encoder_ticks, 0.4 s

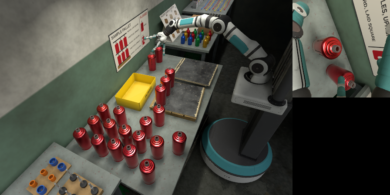R joints 18 54 54 40 43 28, 894 -160 275, 64 25 -72, 35 -94 -1, 158, tips 0 -87 147, 113 -37 129, 51 70 147, -51 71 147, -113 -37 129. Torso joints 590. Base. Camera 207 1151 1040, 39 -62 -69, -88 -47 -8
2257,2668,2663,2508,2532,2366,158,0,-87,147,113,-37,129,51,70,147,-51,71,147,-113,-37,129,590,0,0,2048

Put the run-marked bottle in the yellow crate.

2262,2764,2504,2461,2550,2454,158,0,-87,147,114,-37,128,51,70,147,-51,70,147,-113,-37,130,590,0,0,2048
